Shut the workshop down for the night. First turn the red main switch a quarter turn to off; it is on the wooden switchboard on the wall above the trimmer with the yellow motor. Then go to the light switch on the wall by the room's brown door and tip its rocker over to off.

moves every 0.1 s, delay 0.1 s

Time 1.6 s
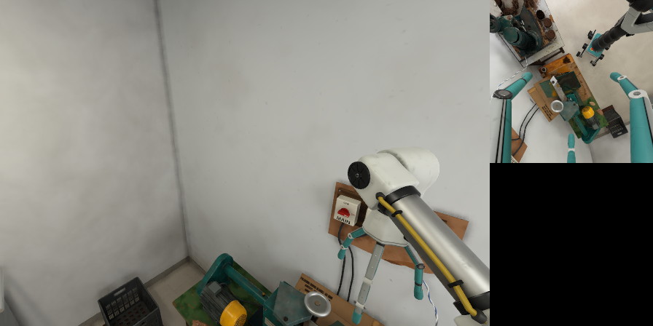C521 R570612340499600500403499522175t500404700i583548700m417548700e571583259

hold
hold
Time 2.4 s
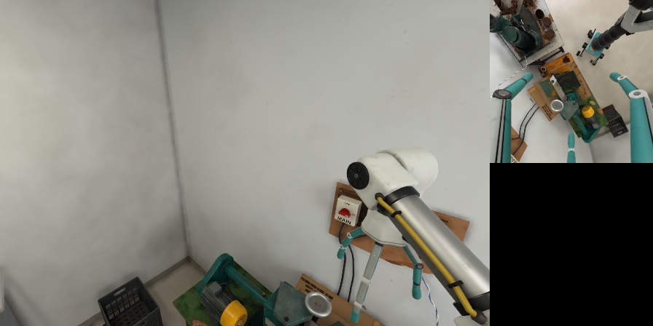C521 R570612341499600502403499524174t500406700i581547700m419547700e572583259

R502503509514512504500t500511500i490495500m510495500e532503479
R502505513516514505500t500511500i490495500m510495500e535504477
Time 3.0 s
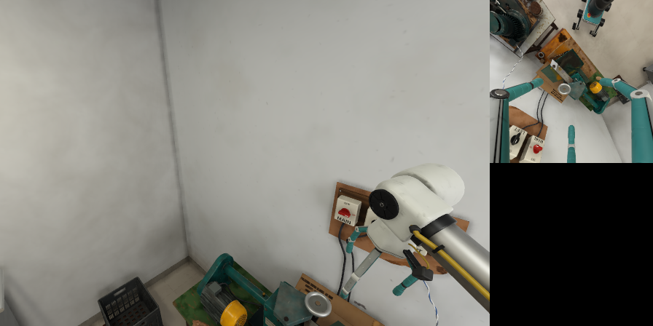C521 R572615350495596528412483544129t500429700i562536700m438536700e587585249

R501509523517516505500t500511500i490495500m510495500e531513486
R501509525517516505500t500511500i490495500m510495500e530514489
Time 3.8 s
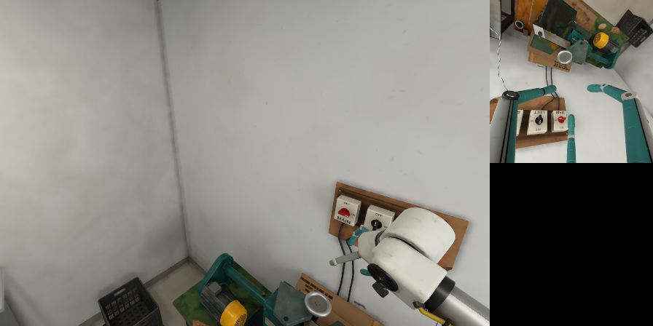C521 R574621371503577564435453560071t500460700i537521700m463521700e604593244

R501512533518515506500t500512500i489494500m511494500e524525517
R502513533518515506500t500506500i491495500m509495500e522527522
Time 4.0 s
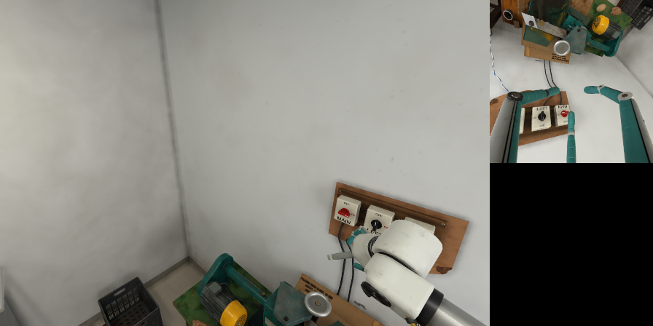C521 R575623377507570571442445560055t500468700i530517700m470517700e608596246

R501513533518515505500t500504500e520528526
R502513533518515505500t500505499i495497499m505497499e516527528
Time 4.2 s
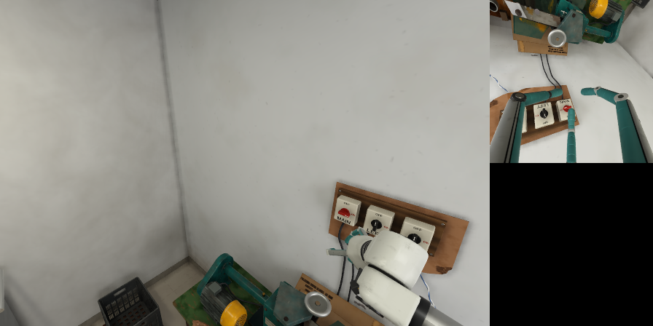C521 R576625385513561578451435559042t500472700i524514700m476514700e612603252

R502512534518515505500t500502500i499499500m501499500e509522528
R504512535518515505500e502516526
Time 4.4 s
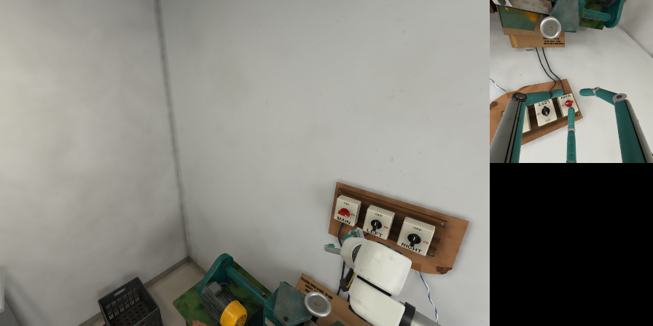C521 R577627389517555582457430557037t500475699i522513699m478513699e613605254

R504512535518515505500t500498500
R504512535518515505500
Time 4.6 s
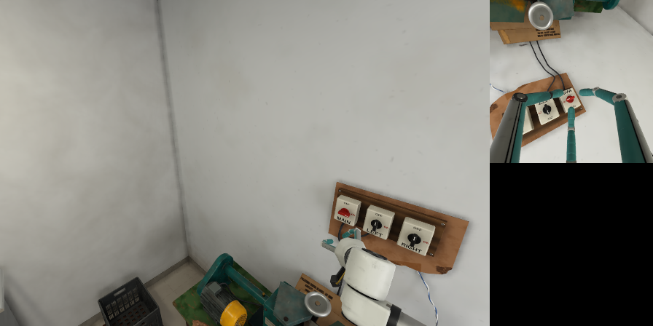C521 R578629396523547585464423553038t500475700i522513700m478513700e613607259

R505512535518515505500
R506511536518515505500
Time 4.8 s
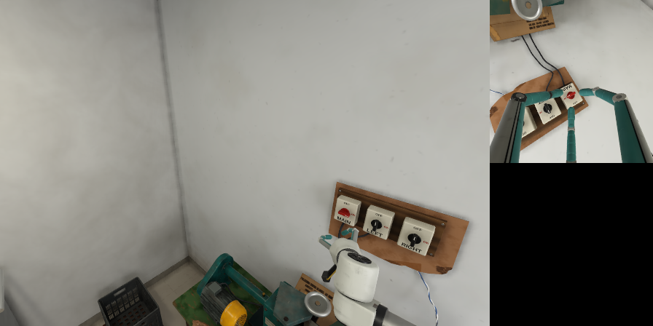C521 R580630402530540587471417548039t500474699i522513700m477513700e612609264

R506511535518515505500e486516537
R507510535518516505500
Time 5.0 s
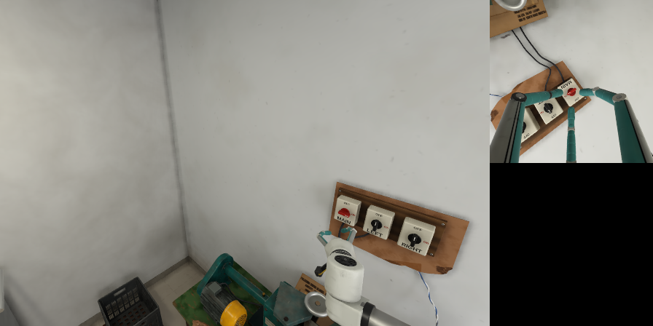C521 R582632408536532588478412541039t500474699i522513700m477513700e610612270

R508510534518516505500
R509508534518515505500
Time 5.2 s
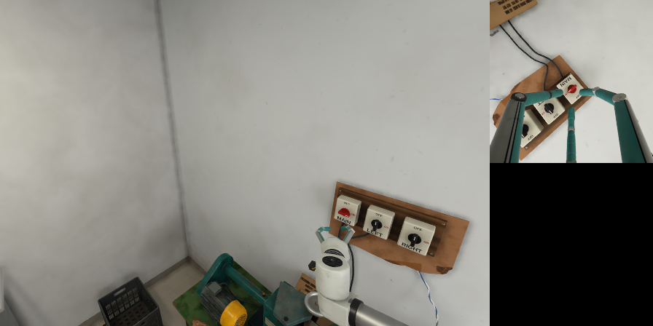C521 R584634416546522586486406532039t500474699i522513700m477513700e605615280

R510508534518515504500e477522540
R511507533517515504500
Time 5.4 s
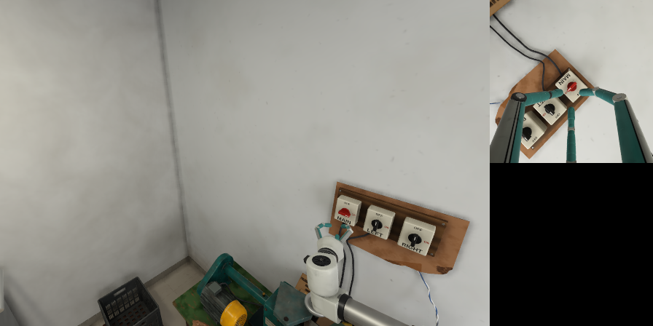C521 R586634420551517584490404526039t500474699i522513700m477513700e604617283

R511506531517515504500e474530540
R510505526515514504500e479535536
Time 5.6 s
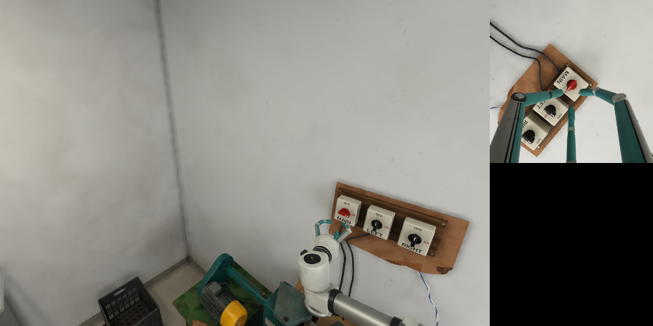C521 R590636427560509580495401514039t500474699i522513700m477513700e597623293

R510504521513511503500
R507502514510508502500
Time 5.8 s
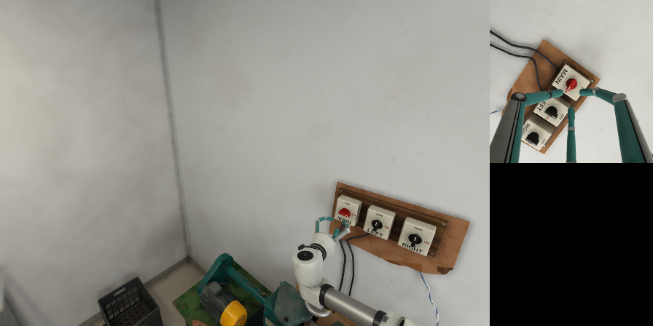C521 R592637431566504575499400507039t500474699i522513700m477513700e594629299

R505500508507506501500
R502499504504504501500
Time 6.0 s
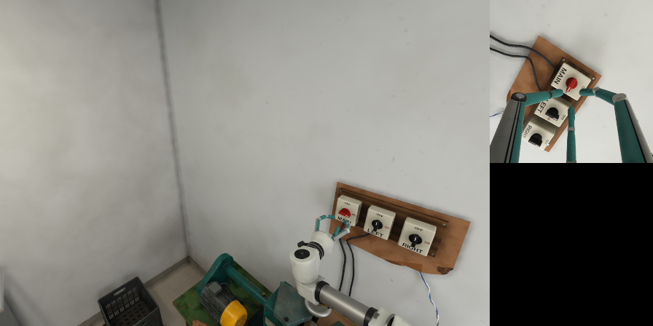C521 R594637432568502573500400503039t500474699i522513700m477513700e593630300

hold
hold
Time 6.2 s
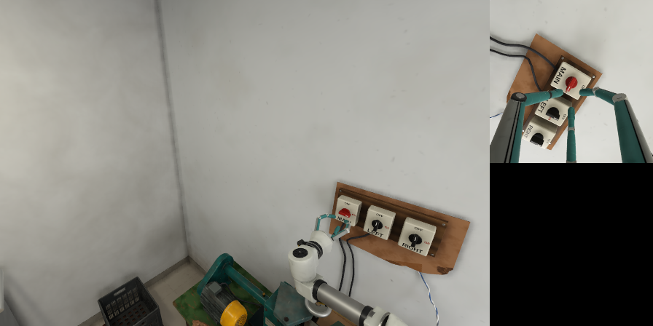C521 R595637433570501572500400501039t500474699i522513700m477513700e591632302

R498499499501500500500
hold
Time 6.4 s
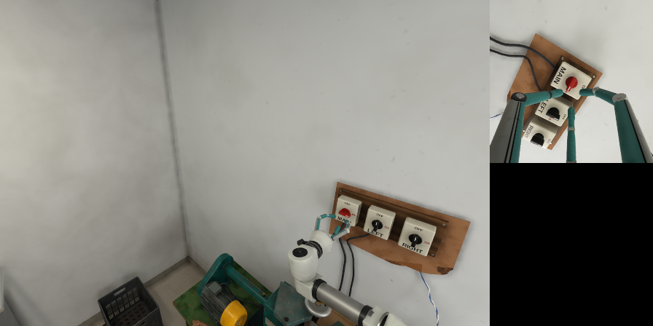C521 R595637433570501572500400501039t500474699i522513700m477513700e590632302

hold
hold
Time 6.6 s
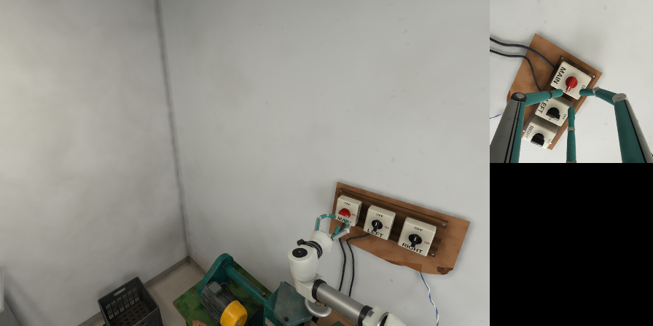C521 R595637433570500572500400500039t500474699i522513700m477513700e590632303

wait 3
R497497498
R496497498
hold
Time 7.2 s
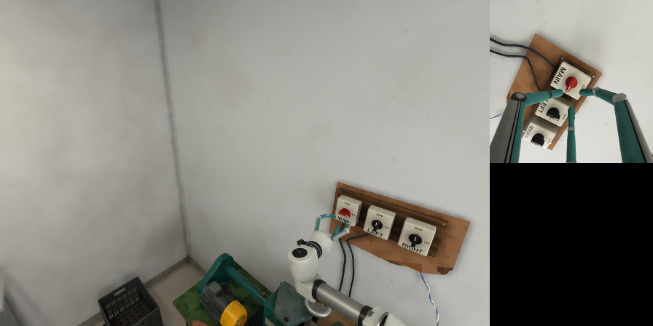C521 R594637433570500572500400500039t500474699i522513700m477513700e590632303

hold
hold
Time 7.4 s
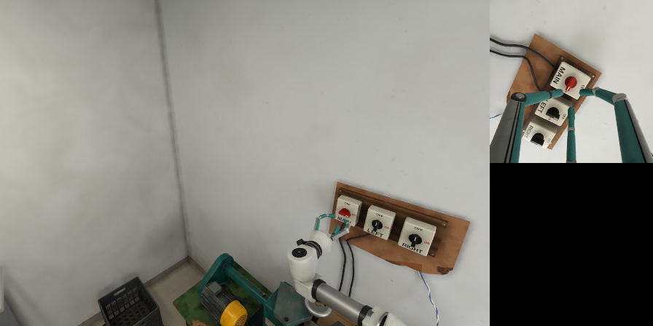C521 R594636433570500572500400500039t500474699i522513700m477513700e590632303

hold
R505499507
R513499516
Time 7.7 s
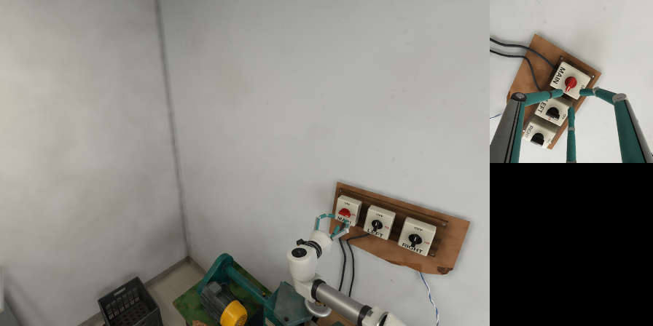C521 R594637433570500572500400500039t500474699i522513700m477513700e590632303

R524500528
R530500534e487517513
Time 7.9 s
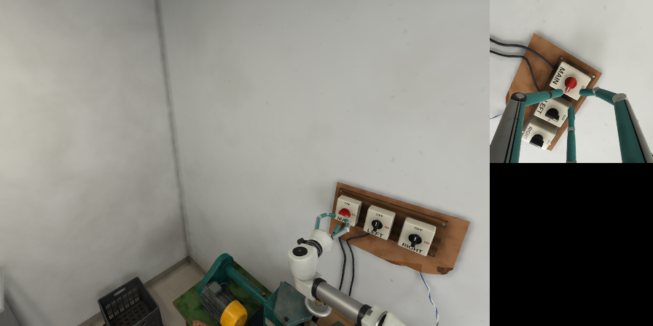C521 R596637436570500572501400500039t500474699i522513700m477513700e590634304

R528500530
R521498523t500502500i497499500m503499500
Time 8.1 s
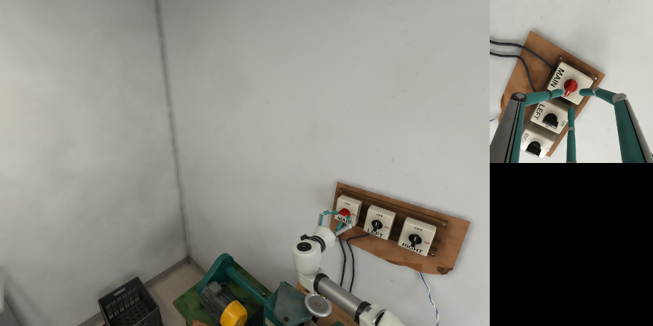C521 R601637441570501571501400500039t500474699i523513700m477513700e587636306

R513498513t500504500i495497500m505497500
R507498508t500504500
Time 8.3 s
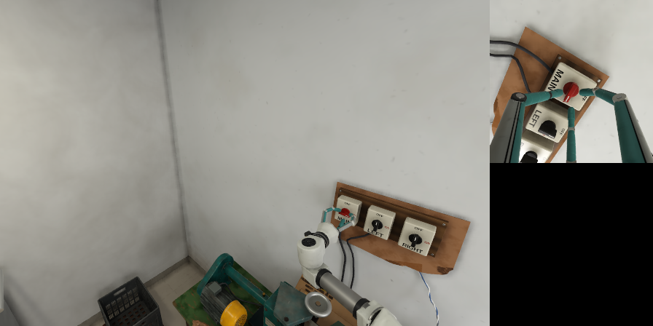C521 R605637446570500571501400500038t500474699i522513700m478513700e585638307

R503498503t500504500i496498500m504498500
Rt500501500i498499499m502499499
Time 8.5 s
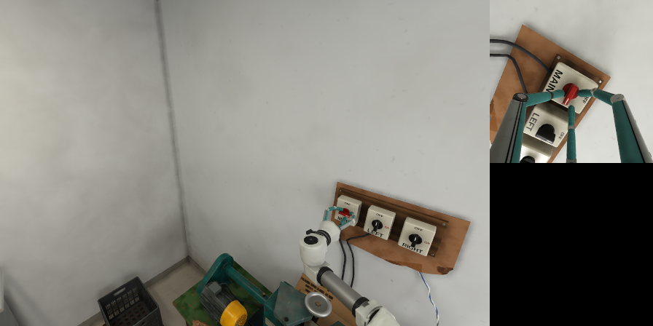C521 R607637448570500571500400500030t500477699i518510700m482510700e584640308

R499498499t500508498i489494496m511494496
R499498499499500499500t500502500i499500500m501500500
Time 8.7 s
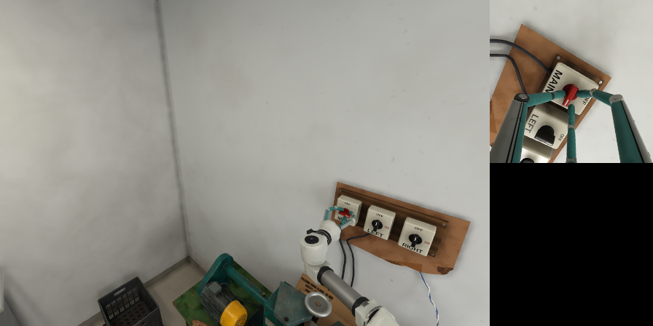C521 R608637448570500572500400500027t500479699i517510700m483510700e584640308

R499498499495500495500t500505499i494497499m506497499
R498497499490500489500t500499501i505503502m495503502e499506502
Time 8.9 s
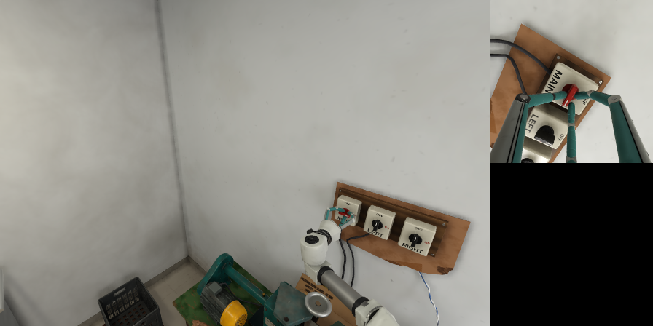C521 R608637448570500572500400500016t500482698i511506697m489506697e584640309

R497497499484500482500t500499501i504502501
R497497499478500477500e499507502
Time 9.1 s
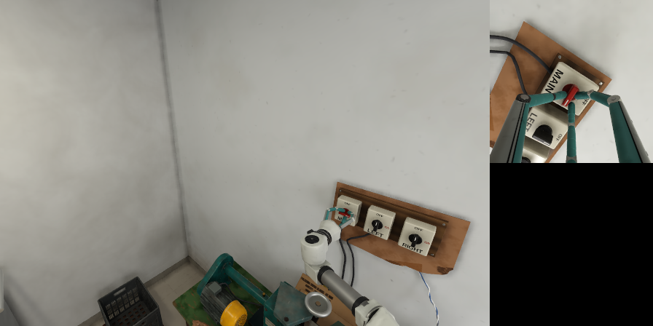C521 R608637449570500572495400505017t500482699i511507698m489507698e584640308

R497496500475500474500
R496496500474500473500e497505502
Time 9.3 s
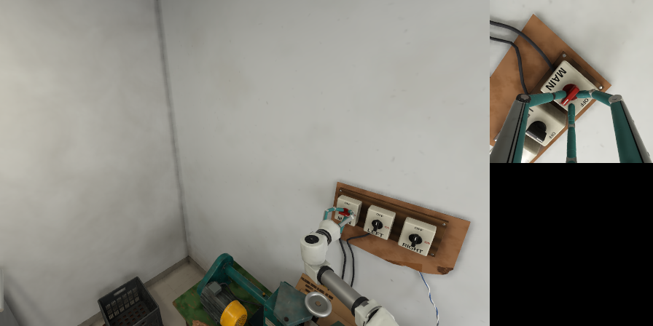C521 R608636449570500572483403516024t500481700i516509699m485509699e584640309

R497497500474500473500e496504503
R497497500474500472500
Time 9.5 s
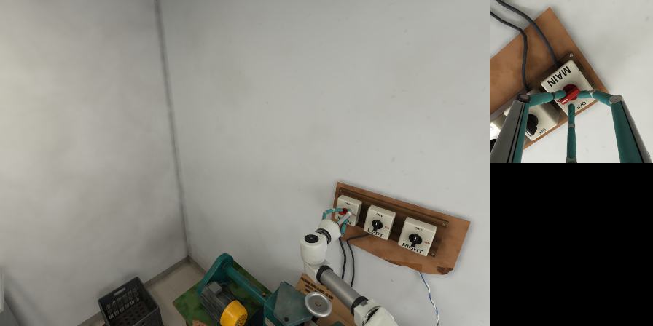C521 R607636449570500572468410531025t500479700i515510699m484509699e583641309

R497497500473500472500t500503499i502498500e496506503
R497497500473500472500t500504499i504496500
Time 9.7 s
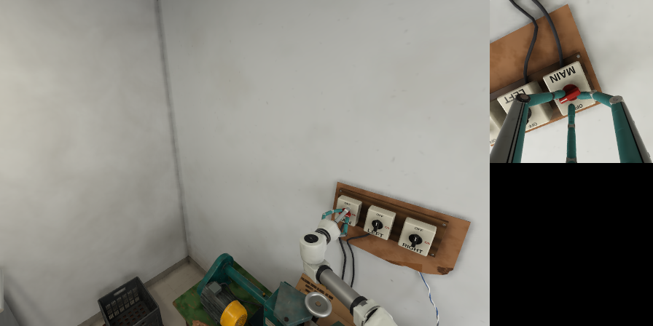C521 R607636449570500572455422544025t500479700i514512699m484509699e583641309

R497497500473500472500i504496501
R496498500474500472500t500504499e495503502
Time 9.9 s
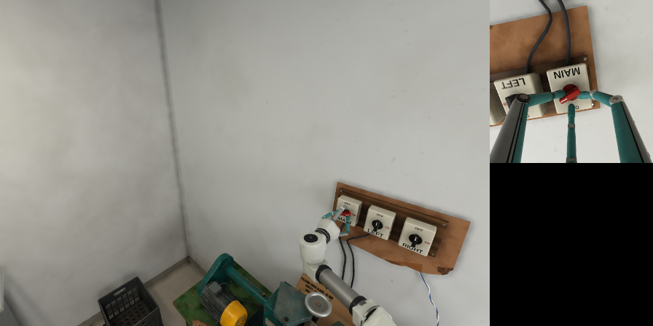C521 R607636449570500572443439555025t500479700i515511699m484509699e583641309

R496498500474500473500t500504499e494503503
R497499500475500474500e496505503
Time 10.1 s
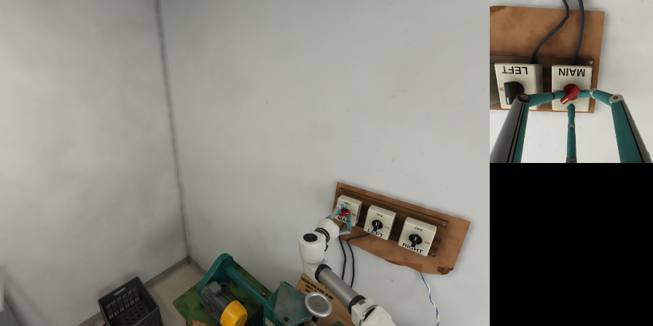C521 R606636450570500572435458563026t500480700i518509700m484509699e582641309

R497500500478500477500t500499500i499501499m499499500
R498500499482500481500i498502500e498506503
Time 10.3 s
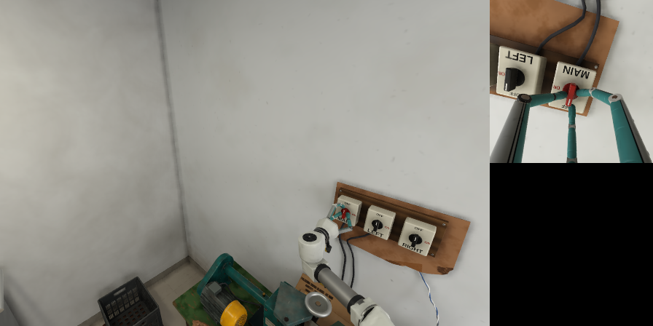C521 R606636450570500572430479568024t500483699i518508700m484511700e581641310

R498500499488500488500
R497499499494500494500i499501500
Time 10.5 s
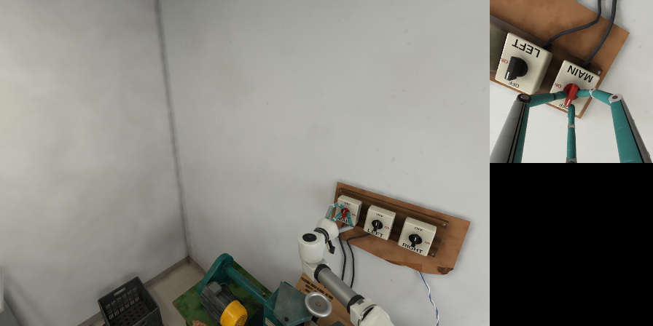C521 R606636450570500572428496570025t500482699i517509700m483510699e581641310

hold
hold
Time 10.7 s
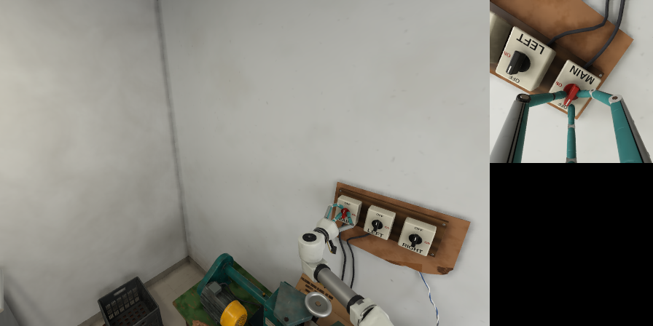C521 R606636450570500572428503570025t500482699i516510700m483510699e581642310

hold
R498499498t500496500i503501500m498501500
R497499497t500492500i507504500m494503500
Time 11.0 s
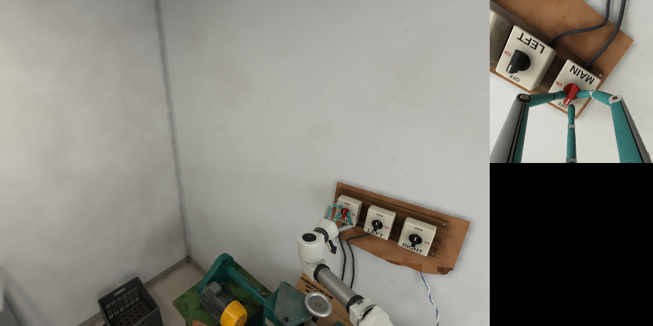C521 R606636450570500572428503570024t500482699i516510700m483510699e581642310

R496499496i506503500m494503500
R494498494
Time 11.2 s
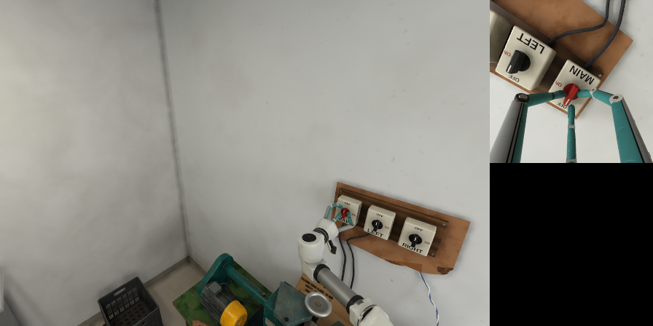C521 R606636450570500572428503570031t500478699i519511700m481511700e581642310

R490498489
R483499482
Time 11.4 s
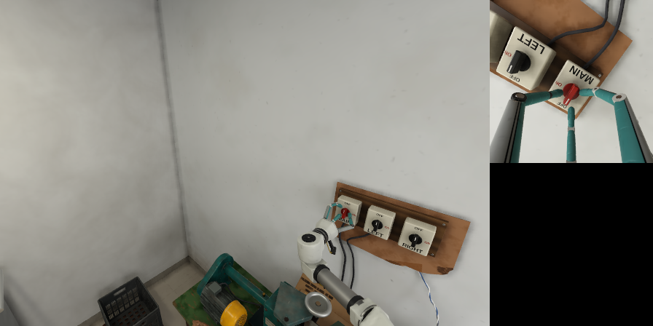C521 R605636450570500572428503570039t500474699i522513700m478513700e581641310

R474502472500498500500
R465505462500495500500t500502500i497498500m503499500e528486482
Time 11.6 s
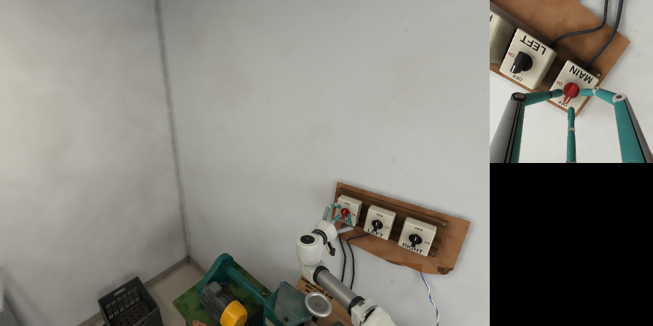C521 R603636447570500572428503570039t500474699i522513700m477513700e583640309

R461511457500491500500t500504500i495497500m505498500e534485477
R460515455500489500500e536490476
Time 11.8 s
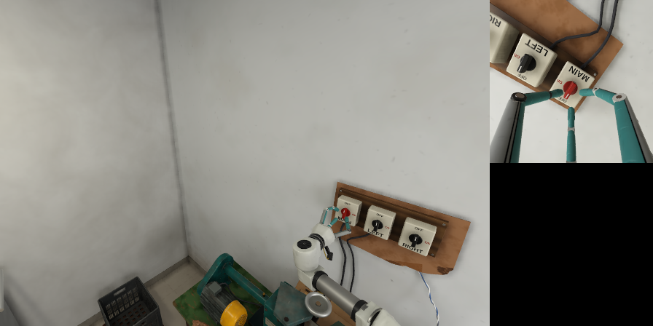C521 R598638442568500573427503568038t500474699i522513700m478513700e588638306

R462522456500488500500t500504500i495497500m504497500e534496478
R463528458500487500500t500504500i495497500m504497500e532501480
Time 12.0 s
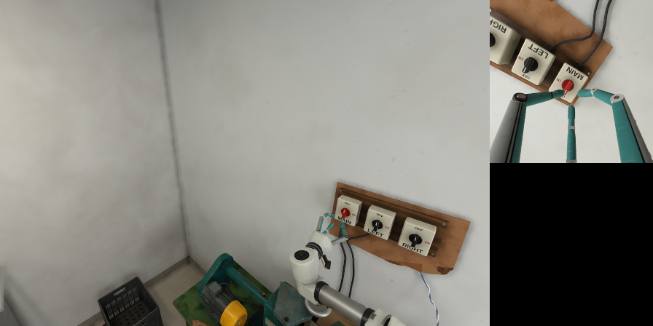C521 R589641433562500579421503562030t500478699i518510700m482511700e597634300

R465533461500487500500t500504500i495497500m504497500
R467537463500487500500t500504500i495497500m504498500
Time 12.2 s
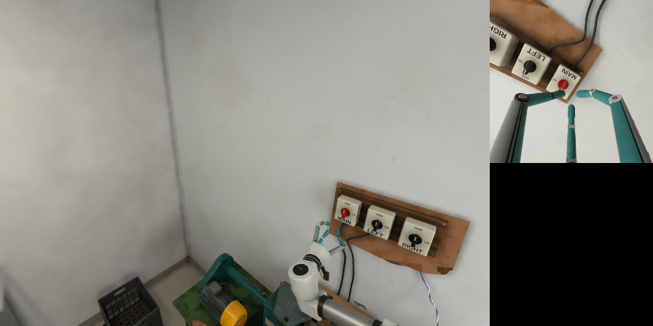C521 R584644428557500582418503557025t500480699i515509700m484509700e599634298

R469542466500488500500t500504500i495497500m504498500
R471545469500488500500t500504500i495497500m504498500e521518491
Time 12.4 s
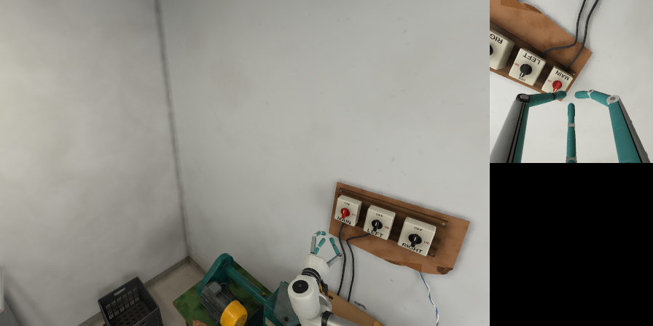C521 R578650422551500586414503550019t500482699i512507700m486508699e604636296

R474549471500488500500t500504500i495497500m504497500e518520493
R477548474500489500500t500504500i495497500m504497500
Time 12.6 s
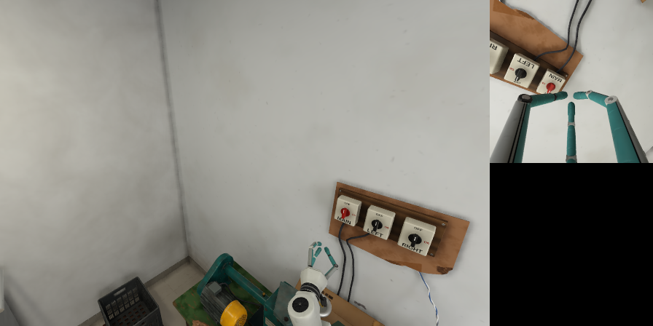C521 R573658417544500590410503544013t500485699i509505700m488507699e607639294

R481544479500491500500t500504500i495497500m504497500e516529497
R486534485500493500500t500504500i496498500m505498500e514531498
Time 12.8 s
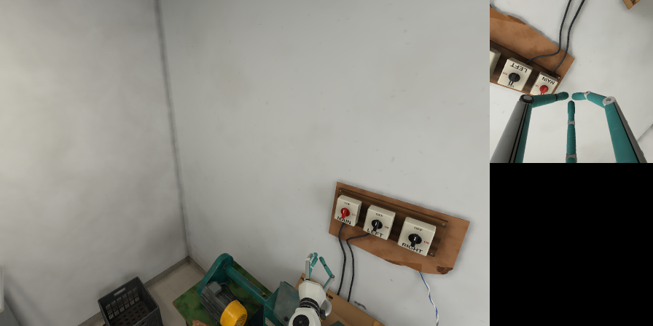C521 R568667413538500593408503538007t500487699i506503700m491505700e610642293

R491520491t500504501m505498500e511524498
Rt500504501m505498500
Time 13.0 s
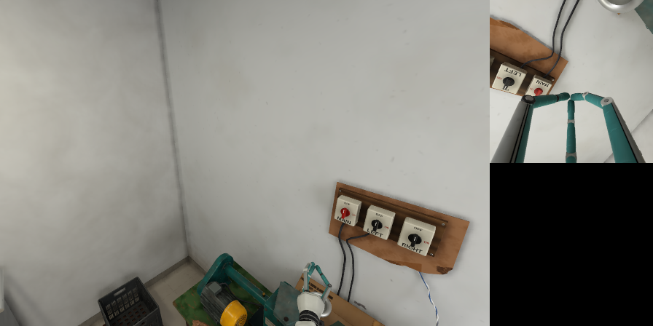C521 R566674410534500594406503534002t500490699i504502700m493504700e612648293

Rt500505500
Rt500503499i496498499m504498499
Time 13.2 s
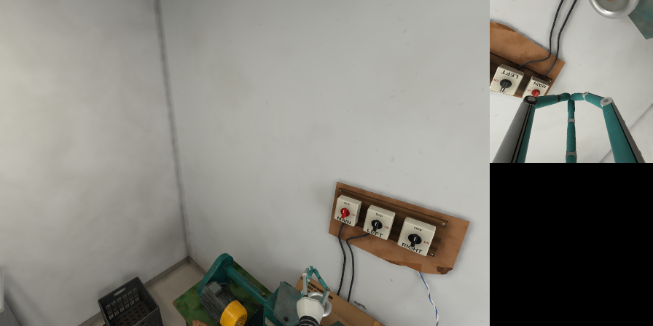C521 R565676409532500595405503532000t500492700i505502701m494503701e613651293

R498499499t500506498i492496497m508495497
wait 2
Rt500505498
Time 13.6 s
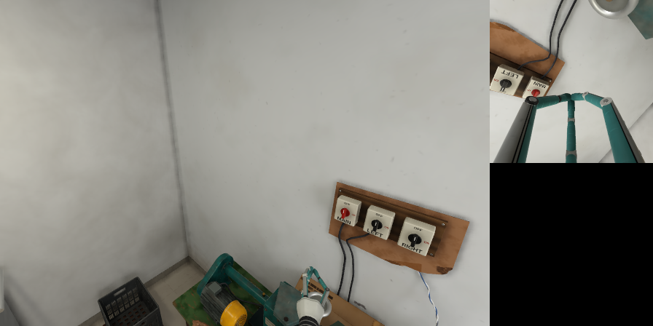C521 R565676409532500595405503532000t500494700i504502701m495503701e613651293

B497501504
B493502510
